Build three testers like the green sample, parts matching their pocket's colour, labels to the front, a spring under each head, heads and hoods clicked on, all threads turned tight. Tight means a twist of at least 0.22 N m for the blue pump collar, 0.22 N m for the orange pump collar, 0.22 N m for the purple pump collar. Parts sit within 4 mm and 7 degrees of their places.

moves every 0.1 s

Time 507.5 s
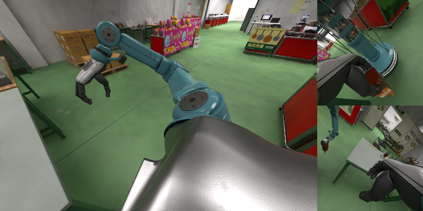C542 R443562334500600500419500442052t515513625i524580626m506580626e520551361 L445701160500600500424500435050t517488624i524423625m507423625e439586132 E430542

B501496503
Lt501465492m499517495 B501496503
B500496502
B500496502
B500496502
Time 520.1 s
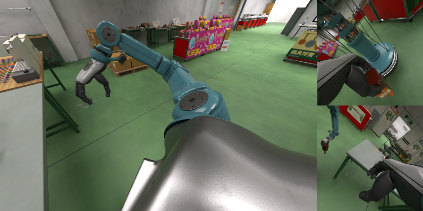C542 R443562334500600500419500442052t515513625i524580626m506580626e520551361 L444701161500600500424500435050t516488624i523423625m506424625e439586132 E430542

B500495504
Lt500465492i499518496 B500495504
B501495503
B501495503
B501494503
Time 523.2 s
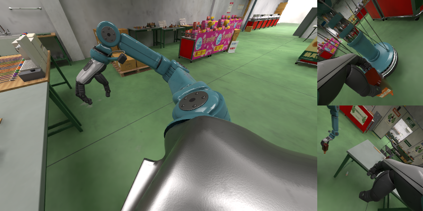C542 R443562334500600500419500442052t515513625i524580626m506580626e520551361 L445701161500600500424500435050t516488625i524424625m507424625e440586132 E430542

B501498502
B500497502
B500497501
B500497502
B500497502
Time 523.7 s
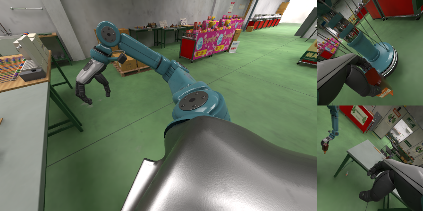C542 R443562334500600500419500442052t515513625i524580626m506580626e520551361 L444701160500600500424500435050t516488625i524424625m507424625e440586132 E430542

B501496502
B501496502
B500496503
B500496503
B501495503
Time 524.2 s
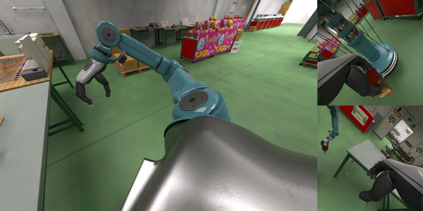C542 R443562334500600500419500442052t515513625i524580626m506580626e520551361 L444701161500600500424500435050t516488625i524424625m507424625e440586132 E430542

B501495503
B500495503
B500495503
B501495503
B501495504
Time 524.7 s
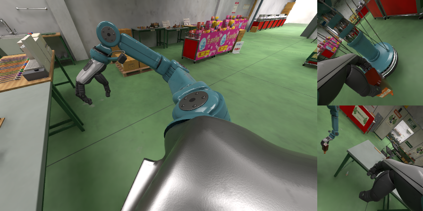C542 R443562334500600500419500442052t515513625i524580626m506580626e520551361 L444701161500600500424500435050t516488625i524424625m507424625e439586132 E430542

B500495504
B500495503
B501495503
B501494503
B501494503
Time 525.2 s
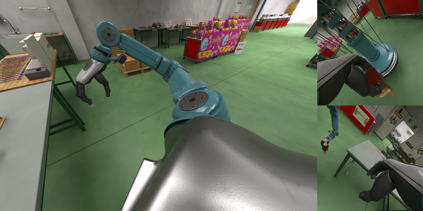C542 R443562334500600500419500442052t515513625i524580626m506580626e520551361 L445701161500600500424500435050t516488625i524424625m507424625e440586132 E430542

B500495503
B500495503
B500495503
B501496503
B501496503
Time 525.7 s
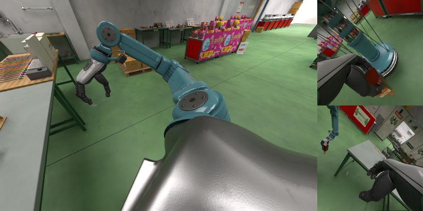C542 R443562334500600500419500442052t515513625i524580626m506580626e520551361 L444701160500600500424500435050t516488625i524424625m507424625e440586132 E430542

B501496503
B500496503
B500496503
B500496502
B501496502
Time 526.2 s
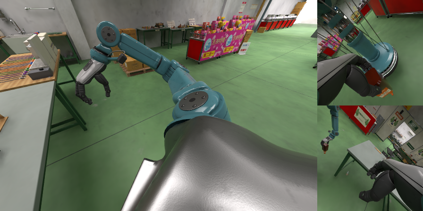C542 R443562334500600500419500442052t515513625i524580626m506580626e520551361 L445701161500600500424500435050t516488625i524424625m507424625e440586132 E430542

B501497502
B500497502
hold
B500498501
B500498501
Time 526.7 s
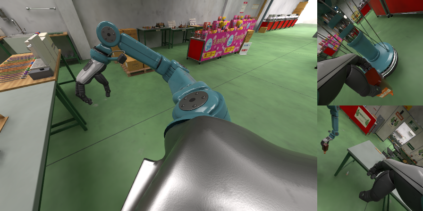C542 R443562334500600500419500442052t515513625i524580626m506580626e520551361 L444701161500600500424500435050t516488625i524424625m507424625e439586132 E430542

B500498502
hold
B500499500
hold
hold
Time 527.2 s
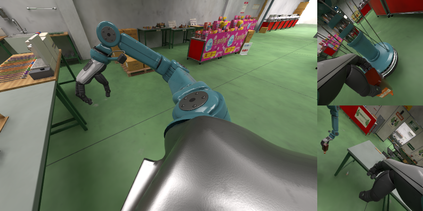C542 R443562334500600500419500442052t515513625i524580626m506580626e520551361 L445701161500600500424500435050t516488625i524424625m507424625e440586132 E430542

B501499501
hold
hold
hold
hold
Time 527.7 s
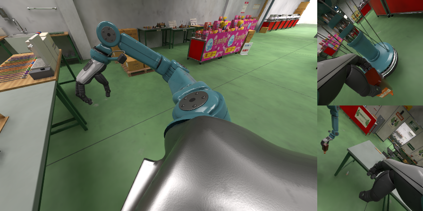C542 R443562334500600500419500442052t515513625i524580626m506580626e520551361 L445701161500600500424500435050t516488625i524424625m507424625e440586132 E430542

B500499501
B500498501
B500497501
B500497502
hold
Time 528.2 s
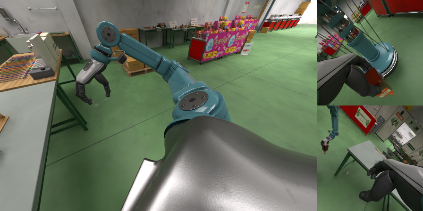C542 R443562334500600500419500442052t515513625i524580626m506580626e520551361 L444701160500600500424500435050t516488625i524424625m507424625e440586132 E430542

B500498502
B500497502
B501496502
B501496502
B500496503
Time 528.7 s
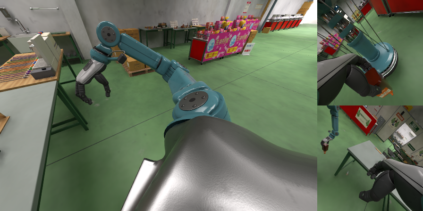C542 R443562334500600500419500442052t515513625i524580626m506580626e520551361 L445701160500600500424500435050t516488625i524424625m507424625e440586132 E430542

B500496503
B501495503
B501495503
B500495503
B500495503
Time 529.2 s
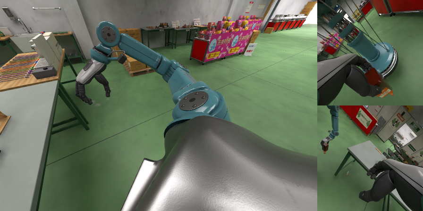C542 R443562334500600500419500442052t515513625i524580626m506580626e520551361 L445701160500600500424500435050t516488625i524424625m507424625e440586132 E430542

B501495503
B501495503
B500495503
B500495503
B501495504
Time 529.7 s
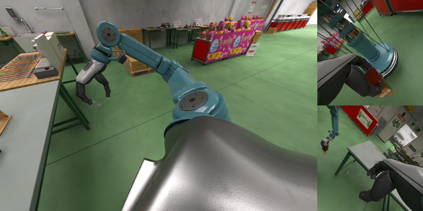C542 R443562334500600500419500442052t515513625i524580626m506580626e520551361 L444701161500600500424500435050t516488625i524424625m507424625e439586132 E430542

B501495504
B500495503
B500494503
B501494503
B501495503
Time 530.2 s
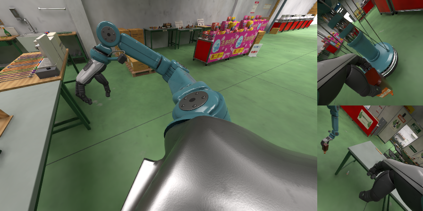C542 R443562334500600500419500442052t515513625i524580626m506580626e520551361 L444701161500600500424500435050t516488625i524424625m507424625e439586132 E430542

B501496503
B500496503
B500495503
B500495503
B501496503
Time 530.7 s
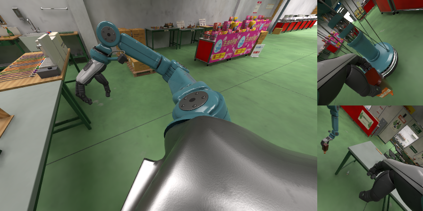C542 R443562334500600500419500442052t515513625i524580626m506580626e520551361 L444701160500600500424500435050t516488625i524424625m507424625e440586132 E430542

B501496502
B500496502
B500497502
B500497502
B500497502
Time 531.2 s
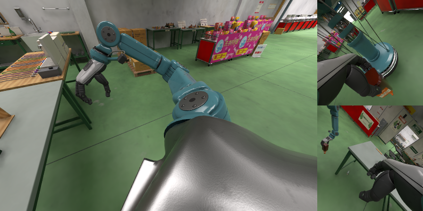C542 R443562334500600500419500442052t515513625i524580626m506580626e520551361 L444701160500600500424500435050t516488625i524424625m507424625e440586132 E430542

B500497502
B501498501
B501498501
hold
B500499501
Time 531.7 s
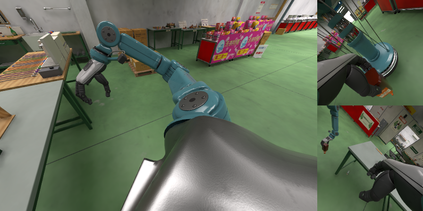C542 R443562334500600500419500442052t515513625i524580626m506580626e520551361 L445701160500600500424500435050t516488625i524424625m507424625e440586132 E430542

hold
Li498517497
hold
hold
B500499501
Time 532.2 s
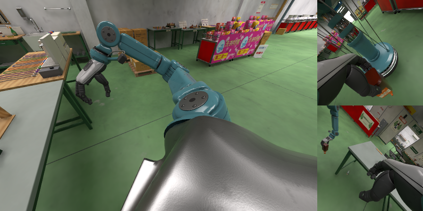C542 R443562334500600500419500442052t515513625i524580626m506580626e520551361 L445701161500600500424500435050t516488625i524423625m507424625e440586132 E430542

hold
B500498501
hold
B500498501
B500497502
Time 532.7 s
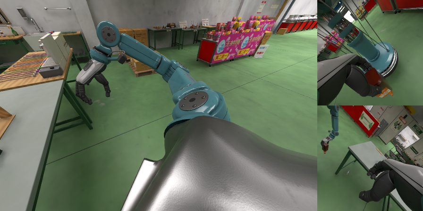C542 R443562334500600500419500442052t515513625i524580626m506580626e520551361 L445701161500600500424500435050t516488625i524423625m507424625e440586132 E430542

B500496502
B501496502
B501497502
B500496503
B500496503
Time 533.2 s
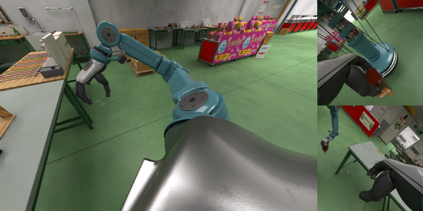C542 R443562334500600500419500442052t515513625i524580626m506580626e521551361 L445701161500600500424500435050t516488625i524423625m507424625e440586132 E430542

B501495503
B501495503
B501494504
B500494504
B500494504
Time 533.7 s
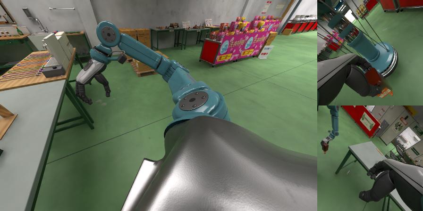C542 R443562334500600500419500442052t515513625i524580626m506580626e520551361 L445701161500600500424500435050t516488625i524423625m507424625e440586132 E430542

B501493504
B501493504
B501493505
B501492505
B501492505
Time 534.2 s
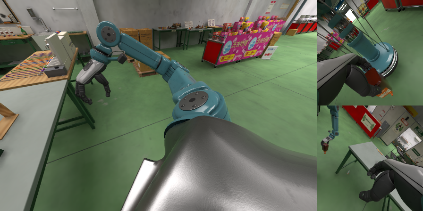C542 R443562334500600500419500442052t515513625i524580626m506580626e520551361 L445701161500600500424500435050t516488625i524423625m507424625e440586132 E430542

B501492505
B501491506
B501491506
B501491506
B501490506
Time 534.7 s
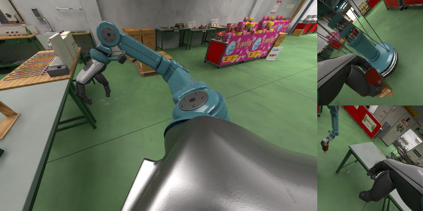C542 R443562334500600500419500442052t515513625i524580626m506580626e520551361 L445701160500600500424500435050t516488625i524423625m507424625e440586132 E430542

B501489506
B501489506
B501490507
B501490507
B501489507
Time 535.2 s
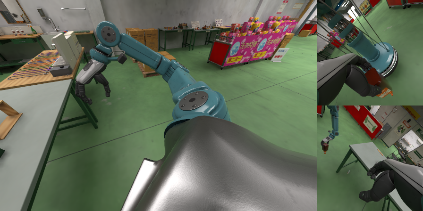C542 R443562334500600500419500442052t515513625i524580626m506580626e520551361 L445701161500600500424500435050t516488625i524423625m507424625e440586132 E430542

B501488507
B501488508
B501488508
B502487508
B502487508
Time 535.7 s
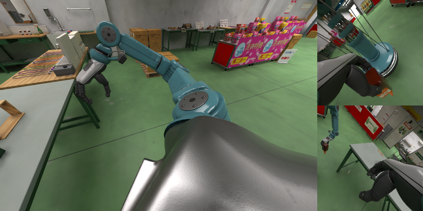C542 R443562334500600500419500442052t515513625i524580626m506580626e520551362 L445701161500600500424500435050t516488625i524423625m507424625e440586133 E430542

B501487508
B501487508
B501487508
B502486509
B502486509
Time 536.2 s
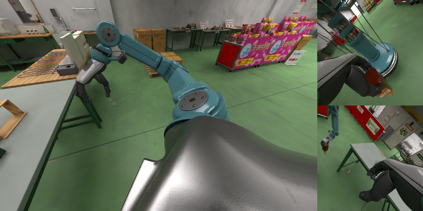C542 R443562334500600500419500442052t515513625i524580626m506580626e520551361 L445701161500600500424500435050t516488625i524423625m507424625e440586132 E430542

Lm499516496 B502486509
B501486509
B501485509
B502485509
B502485510
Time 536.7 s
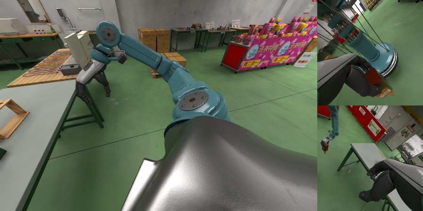C542 R443562334500600500419500442052t515513625i524580626m506580626e520551361 L444701161500600500424500435050t516488625i524423625m506423626e439586132 E430542

B502485510
B501485510
B501484510
B502484510
B502484510
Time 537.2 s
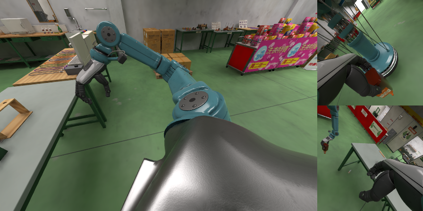C542 R443562334500600500419500442052t515513625i524580626m506580626e520551361 L444701161500600500424500435050t516488625i524423625m506423626e439586132 E430542

B502484510
B502484510
B502484510
B502483510
B502483510
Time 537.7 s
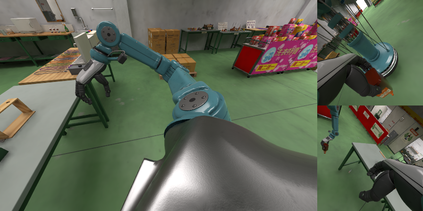C542 R443562334500600500419500442052t515513625i524580626m506580626e520551361 L445701161500600500424500435050t516488625i524423625m506423626e440586132 E430542

B502483511
B501484511
B501483511
B502483510
B502483510
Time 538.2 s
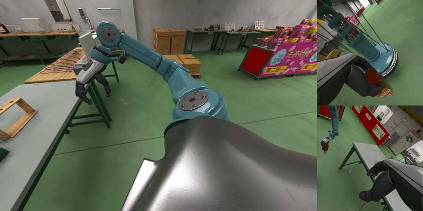C542 R443562334500600500419500442052t515513625i524580626m506580626e520551361 L444701161500600500424500435050t516488625i524423625m506423626e439586132 E430542

B502483511
B502483511
B502483511
B502483511
B502482511
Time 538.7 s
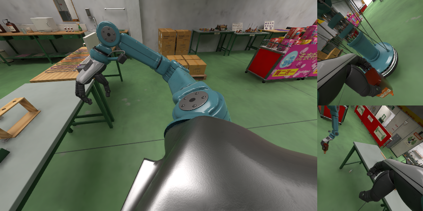C542 R443562334500600500419500442052t515513625i524580626m506580626e520551361 L445701160500600500424500435050t516488625i524423625m506423626e440586132 E430542

B502482511
B502483511
B502483511
B502483511
B502482511
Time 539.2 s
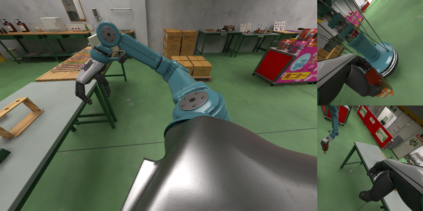C542 R443562334500600500419500442052t515513625i524580626m506580626e520551361 L445701161500600500424500435050t516488625i524423625m506423626e440586132 E430542

B502482511
B502483511
B502483511
B502483511
B502483511
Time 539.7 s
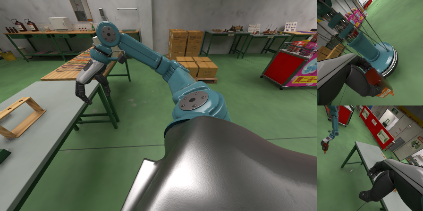C542 R443562334500600500419500442052t515513625i524580626m506580626e520551362 L445701161500600500424500435050t516488625i524423625m506423626e440586133 E430542

B502483511
B502483511
B502483510
B501483510
B501483511
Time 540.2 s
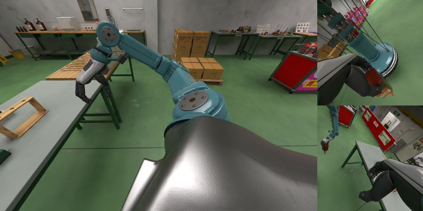C542 R443562334500600500419500442052t515513625i524580626m506580626e520551361 L445701160500600500424500435050t516488625i524423625m506423626e440586132 E430542

Lt502465491 B502483511
B502483510
B502483510
B502483511
B502484511
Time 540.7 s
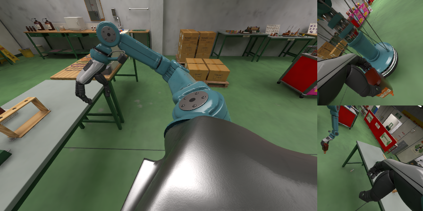C542 R443562334500600500419500442052t515513625i524580626m506580626e520551361 L444701161500600500424500435050t516488624i524423625m506423626e440586132 E430542

B502484510
B502484510
B502484510
B501485510
B501485509
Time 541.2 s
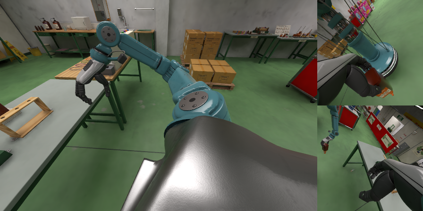C542 R443562334500600500419500442052t515513625i524580626m506580626e520551361 L445701160500600500424500435050t516488624i524423625m506423626e440586132 E430542

B502485509
B502484510
B502485510
B502485509
B501485509
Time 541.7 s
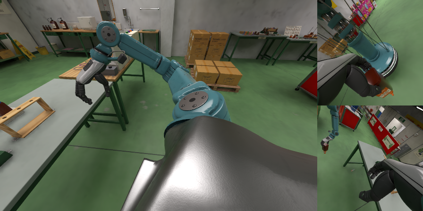C542 R443562334500600500419500442052t515513625i524580626m506580626e520551361 L445701161500600500424500435050t516488624i524423625m506423626e440586132 E430542

B501486509
B502486509
B502486509
B501486509
B501487508
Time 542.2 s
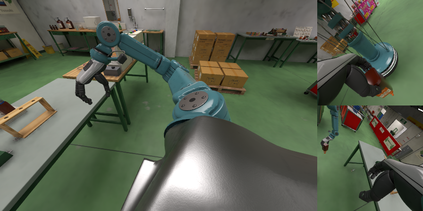C542 R443562334500600500419500442052t515513625i524580626m506580626e520551361 L445701160500600500424500435050t516488624i524423625m506423626e440586132 E430542

B501487508
B502487508
B502488508
B501488508
B501488508
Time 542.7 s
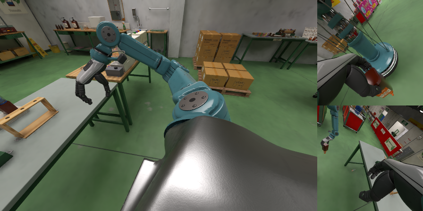C542 R443562334500600500419500442052t515513625i524580626m506580626e520551362 L445701160500600500424500435050t516488624i524423625m506423626e440586132 E430542

B501488507
B501488507
B501489507
B502489507
B502489507
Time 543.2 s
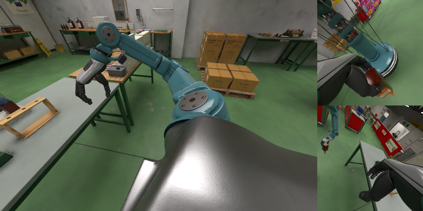C542 R443562334500600500419500442052t515513625i524580626m506580626e520551361 L444701161500600500424500435050t516488624i524423625m506423626e440586132 E430542

B501490506
B501490506
B501491506
Lt501466492m500517495 B501491506
B501491506
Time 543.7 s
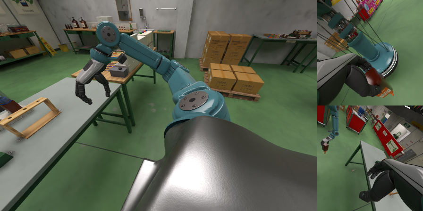C542 R443562334500600500419500442052t515513625i524580626m506580626e520551361 L445701161500600500424500435050t515488624i524423625m506423626e440586132 E430542

B501491506
B501492505
B500492505
B500492505
B501493504
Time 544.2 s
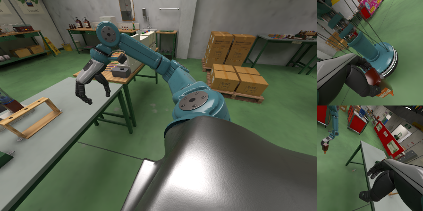C542 R443562334500600500419500442052t515513625i524580626m506580626e520551361 L445701161500600500424500435050t515488624i524423625m507423626e440586132 E430542

B501493504
B501493504
B501494504
B501495504
B500495504
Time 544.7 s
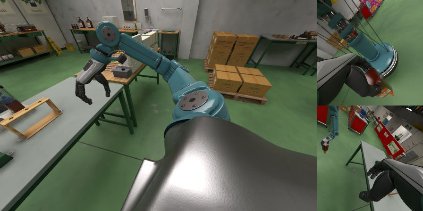C542 R443562334500600500419500442052t515513625i524580626m506580626e520551361 L445701160500600500424500435050t515488624i524423625m507423626e440586132 E430542

B500495503
B500495503
B501495503
B501496502
B500497502
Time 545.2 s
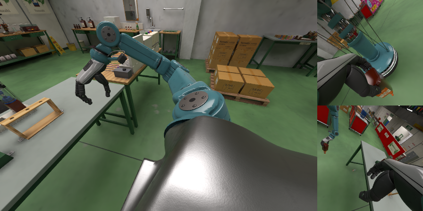C542 R443562334500600500419500442052t515513625i524580626m506580626e520551361 L445701160500600500424500435050t515488624i524423625m507423626e440586132 E430542

B500497502
B500497502
B500497501
Lt503466492 B500498501
B501498501
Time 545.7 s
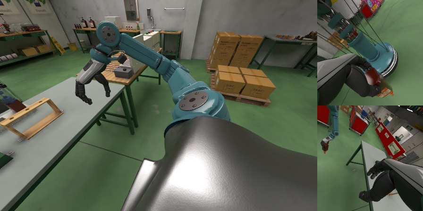C542 R443562334500600500419500442052t515513625i524580626m506580626e520551361 L445701160500600500424500435050t515488624i524423625m507423626e440586132 E430542

hold
hold
B500500501
hold
hold
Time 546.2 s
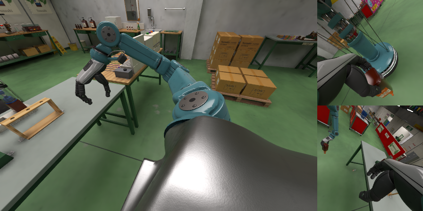C542 R443562334500600500419500442052t515513625i524580626m506580626e520551361 L445701161500600500424500435050t515488624i524423625m507423626e440586132 E430542

hold
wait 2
E511501
E532504
E562507
E593511
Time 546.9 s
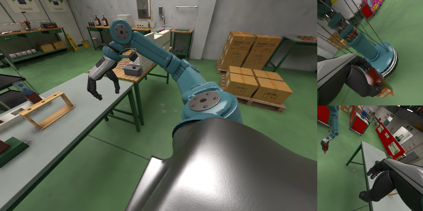C543 R455562340500600500412500452052t515513625i524580626m506580626e536551358 L437701168500600500417500444050t515488624i524423625m507423626e428586140 E437543

E620514
E640517
E652518
E655518
E649518
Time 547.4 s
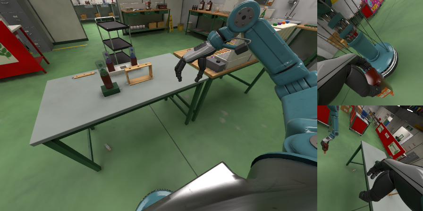C548 R543560344500600500403500525052t515513625i524580626m506580626e614549302 L412699231500600500401500516050t515488624i524423625m507423626e387584216 E480548

E635516
E612513
E583510
E550506
hold
